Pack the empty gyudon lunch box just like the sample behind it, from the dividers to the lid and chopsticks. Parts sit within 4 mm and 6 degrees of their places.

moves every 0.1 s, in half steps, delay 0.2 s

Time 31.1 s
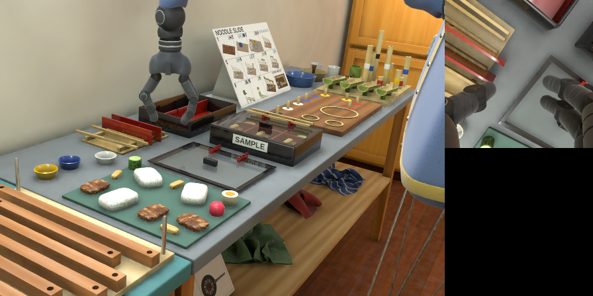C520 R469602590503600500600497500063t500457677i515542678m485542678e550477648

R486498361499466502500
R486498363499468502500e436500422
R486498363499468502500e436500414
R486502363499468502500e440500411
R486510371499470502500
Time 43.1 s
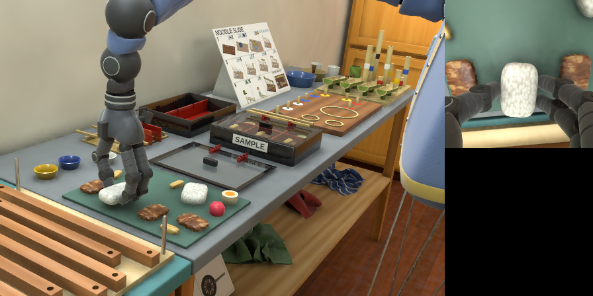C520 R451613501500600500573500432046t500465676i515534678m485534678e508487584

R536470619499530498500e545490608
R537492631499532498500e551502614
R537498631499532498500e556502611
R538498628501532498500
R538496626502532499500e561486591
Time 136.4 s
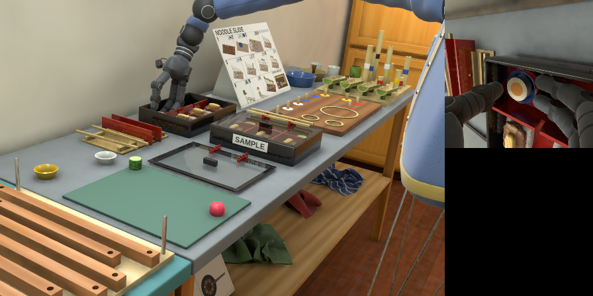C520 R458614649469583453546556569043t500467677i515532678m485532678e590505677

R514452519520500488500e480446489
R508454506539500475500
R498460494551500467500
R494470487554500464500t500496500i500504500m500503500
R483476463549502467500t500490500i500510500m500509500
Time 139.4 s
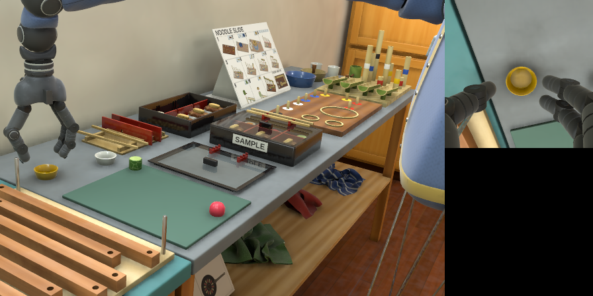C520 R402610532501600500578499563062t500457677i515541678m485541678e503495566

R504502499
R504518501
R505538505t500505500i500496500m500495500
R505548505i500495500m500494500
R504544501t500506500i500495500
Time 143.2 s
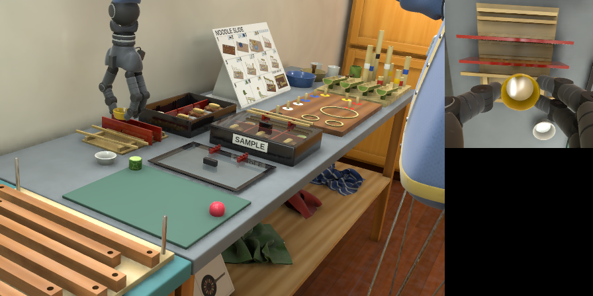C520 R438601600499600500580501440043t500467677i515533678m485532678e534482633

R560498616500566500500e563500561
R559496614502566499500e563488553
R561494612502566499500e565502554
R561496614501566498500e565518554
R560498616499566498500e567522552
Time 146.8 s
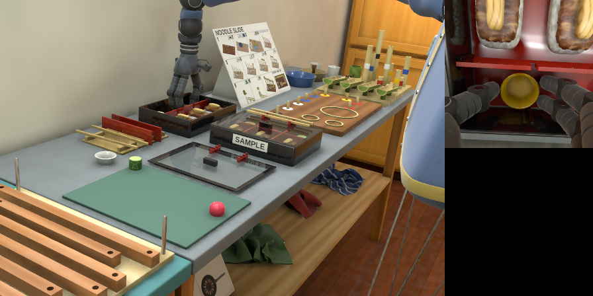C520 R477618676500600500445500416055t500461677i515539678m485538678e579494671

R501472498
R500446494e499476496
R496422472e496464493
R492418442t500504500i500495500m500495500e490460488
R483442403t500505500m500494500
R477474374t500505500i500495500
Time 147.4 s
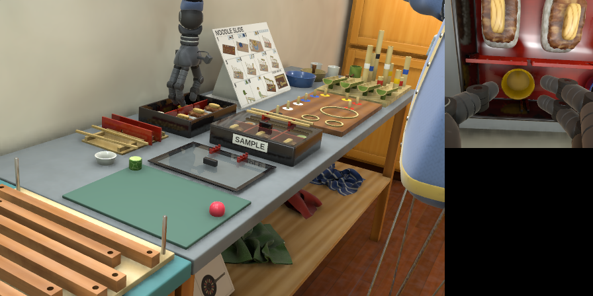C520 R477609674500600500445500417055t500460677i515539678m485538678e580489671

R475496360499498498500t500502500i500499500m500499500
R475500360t500505499i500496499m500496499e446500470
R475498360t500502500i500498500m500498500e440500465
R475496360500498500500t500504499i500496499m500496499e436484456
R475496361t500500501i500499500m500501500e433472448
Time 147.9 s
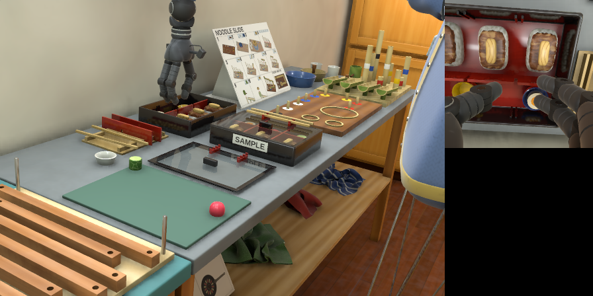C520 R471602644500600500446500416044t500466677i515533678m485532678e572485666

R475494361m500501500e433480446
R475498360498498501500t500499500e433498448
R475498360e430508445
R475498361e429508439
R475498361e430508435
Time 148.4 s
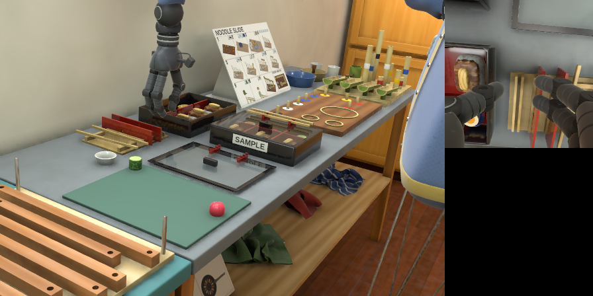C520 R464602608500600501447501415041t500468677i515531678m485531678e555480653

R475498361500498500500e431510432
R475496361e429512425
R475498361498498501500e432512422
R478502369e436514420
R484510399e452518439
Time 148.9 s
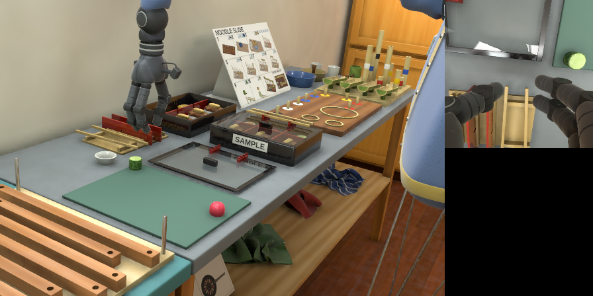C520 R457602572500600501448501415041t500468676i515531678m485531678e536480635

R489514432
R495510468
hold
R502498499
hold
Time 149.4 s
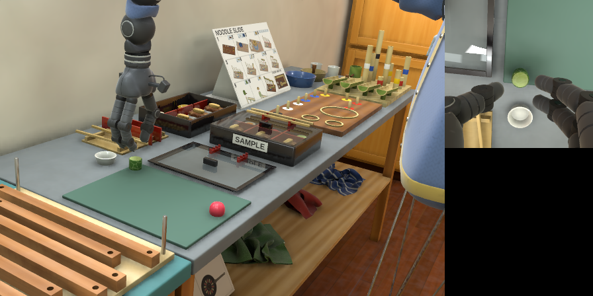C520 R452604550500600500448500415041t500468676i515531678m485531678e525483620

hold
hold
R501498498
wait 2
R505520496
R507542496t500503500i500497500m500496500
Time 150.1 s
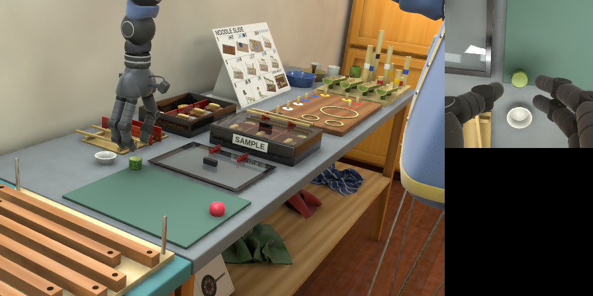C520 R452605550500600500448500415041t500468676i515531678m485531678e525483621

R505552496t500504500i500496500
R501542498t500504500i500496500m500495500
R501526496t500504500i500496500m500495500
Rt500504500i500496500m500496500
R501496498t500504500i500496500m500495500
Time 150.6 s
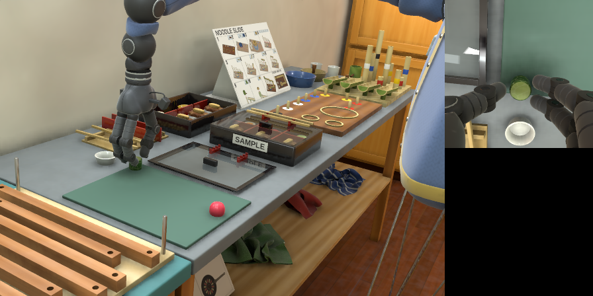C520 R453615549500600500448500415032t500472676i515527678m485526678e523491621

Rt500504500i500496500m500496500
Rt500504500i500496500m500499500
Rt500499500i500496500m500501500
Ri500496500
Rt500501500i500501500m500499500
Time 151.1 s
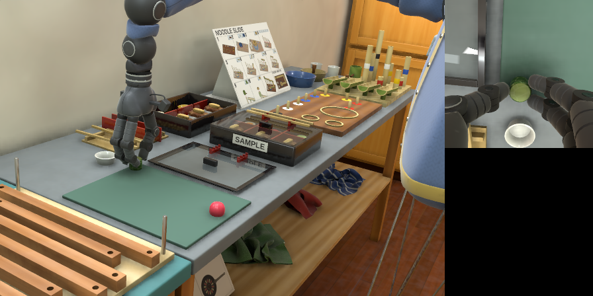C520 R453615549500600500448500415024t500476677i515522678m485524678e524491621

R501494498t500505499i500499499m500497499
R501472498e501482496
R501448504m500497499
R507424531t500503499
R515420568m500497499e541448542
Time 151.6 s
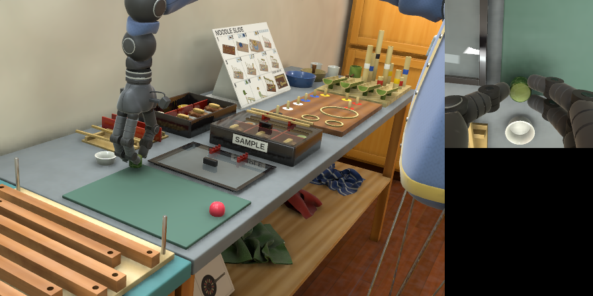C520 R453612549500600500448500415023t500476677i515521677m485523678e524489621

R521442604e556432553
R525474624e561452560
R527492632e563482569
R525498634501502498500e564498571
R525498634e565502569
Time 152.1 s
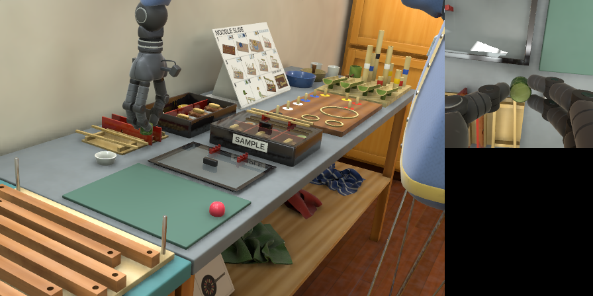C520 R458599573500600500448500414023t500476676i515521677m485523678e536474632

R527498634502502499500e564504563
R527496634e564502559
R527496634e564516559
R525494632
R527498632502502499500
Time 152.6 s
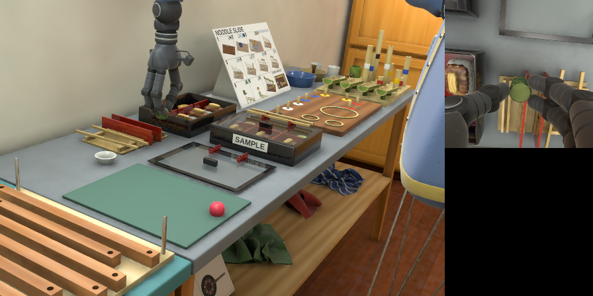C520 R464599608500600500447500415023t500476676i515521677m485523678e554474650

R527496632
R527496632502502499500e552506535
R525496632e548504530
R525496632e541508526
R527498632502502499500e536512523
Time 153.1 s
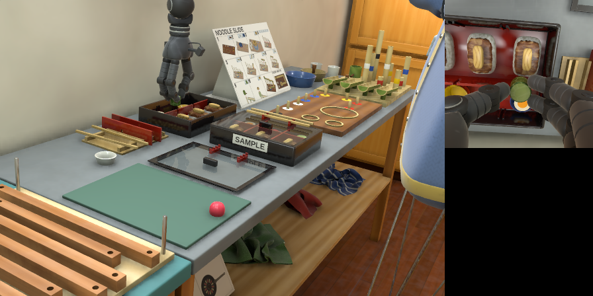C520 R471599644500600500446500416023t500476676i515521677m485523678e570477663

R525500624e528510517
R518510595e516516512
R512514559e506518507
R505510526e499514502
Re496508501
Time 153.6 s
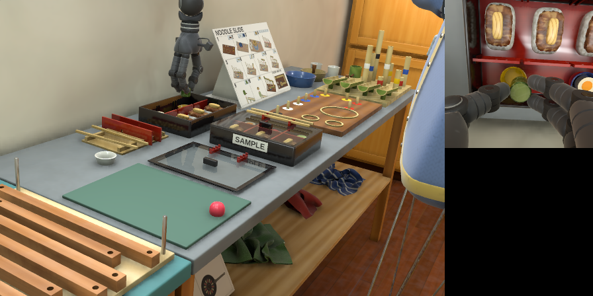C520 R477601674501600499445500416023t500476676i515521677m485523678e580478669

R501496498
hold
R503500497
R503514495501502502500
R503532495
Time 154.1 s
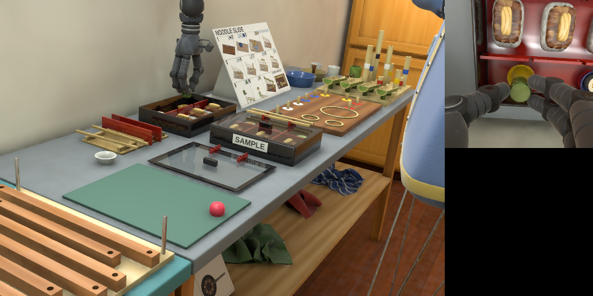C520 R478602676501600500445501416023t500476676i515521677m485523678e580479669

R503542497
R501540498t500502499i500499500
R501530496t500501500m500499500
R501518496t500499500i500501500m500501500
R501506496t500498500i500502500m500502500
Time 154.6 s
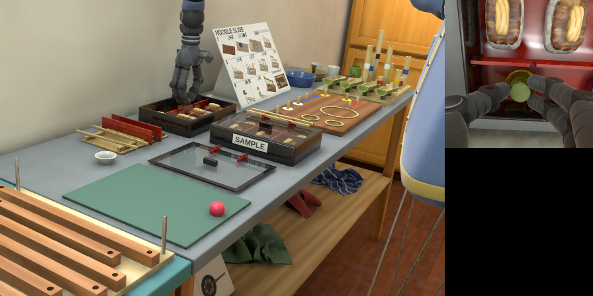C520 R478612676500600500445500417023t500476676i515521677m485523678e579484670

R501500498t500496500i500504500m500504500
Rt500495500i500505500m500505500
Ri500505500m500504500
Rt500497500i500504500
R501496496501500498500
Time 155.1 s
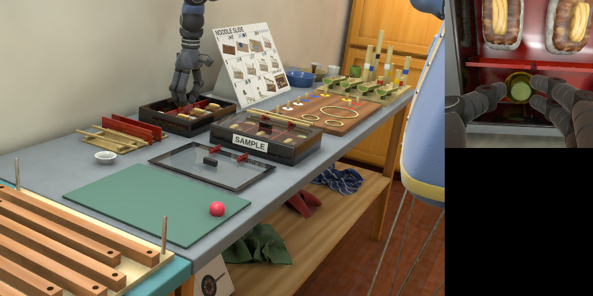C520 R478614676500600500445500417032t500471677i515525678m485528678e579486670

R496494493510500493500
R490492488521500486500e441502467
R486494481533500478500e406508446
R485498477542500472500e378508422
R485500477544498471500e368506406
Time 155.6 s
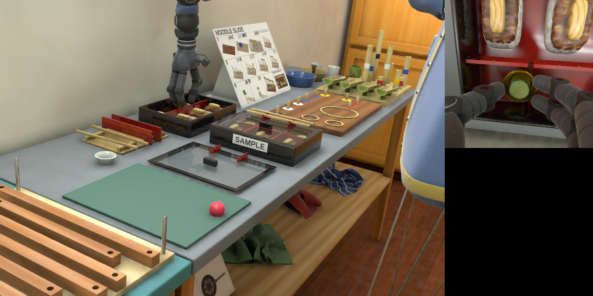C520 R477613675506599510445512417037t500469677i515528678m485529678e573485667

R491504482542500472500e377514404
R500504494533500478500i500501501e405516421
R508502506521500488500e442506448
R516496518512500492500e471502473
R517496522509500495500e486506487
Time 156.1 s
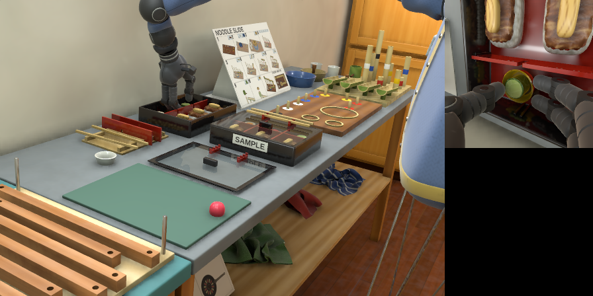C520 R475614673527587540452549427037t500469677i515529678m485529678e547486647

R516496520507500496500
R514498519505500496500
R510498514503500497500
hold
R504496499502500499500
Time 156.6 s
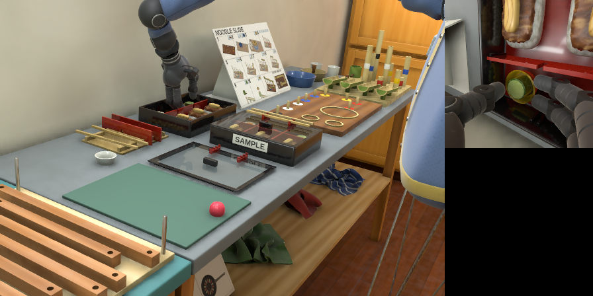C520 R478614678531584546454555430037t500469677i515530679m485529678e544485645

hold
hold
hold
R494478485e487488483
R487460475497500503500e491472484
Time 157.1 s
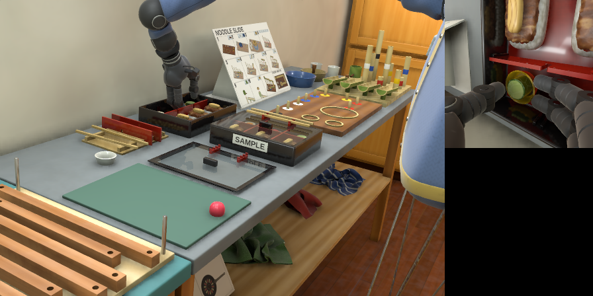C520 R479614679531583546454556431037t500469677i515530679m485529678e544485644

R487450475481500514500
R494454487461500525500
R505462503451500533500
R505470505447500534500t500498500i500502500m500502500
R493478477452500530500t500489500i500510500m500510500
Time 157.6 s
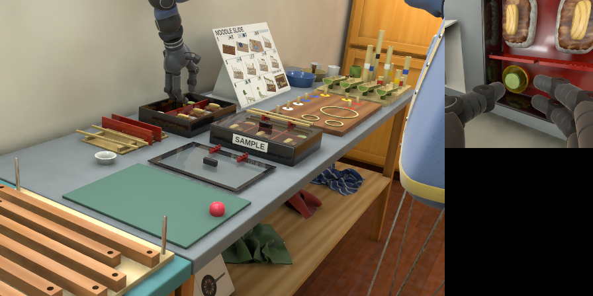C520 R476606675521593531449537423037t500469677i515529679m485529678e552477650

R479482439463500525500t500488500i500512500m500512500e564518544
R464488402477500515500e513512511
R458492381e473510487
R453496370496498501500e448504469
R456498371498498501500e440506463
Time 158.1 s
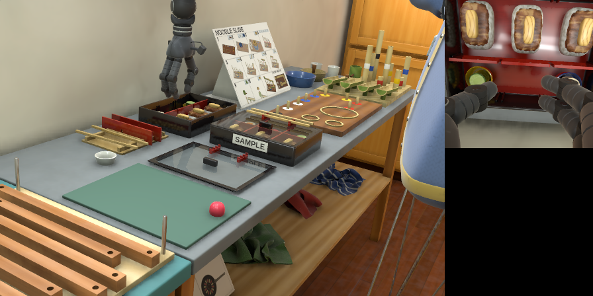C520 R470602661501600501445501416060t500458677i515540679m485540678e573478665

R455496371e439504459
R456498373e433510455
R453498372500498500500e431508449
R455498371e430510445
R453496372e431508441
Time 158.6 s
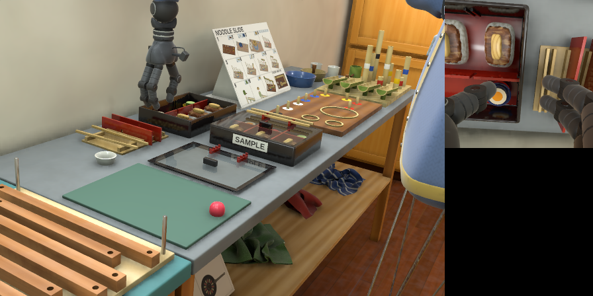C520 R459602628500600501446501416061t500457677i515541679m485541678e558478655

R453496372498498501500e430510437
R455498371e431510432
R455498371e432510428
R453498372
R453496372501498502500
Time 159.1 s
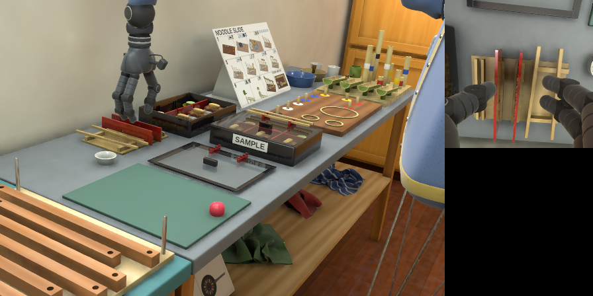C520 R446602595501600500447501415062t500457677i515541679m485541678e540479639

R456506375e437518418
R458514381e438522414
R469528413500498500500
R484538451
R495530483
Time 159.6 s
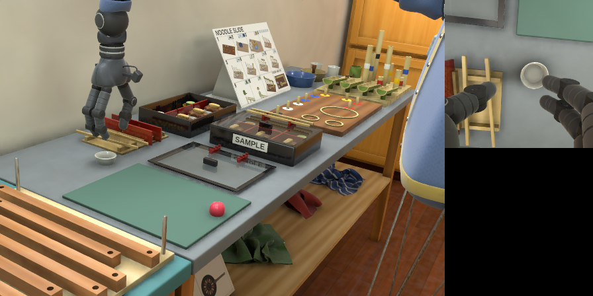C520 R434604564500600501448501415062t500457677i515541679m485541678e523482617

R500512494
hold
hold
R499518498498500501500
R498538499t500504500i500495500m500496500
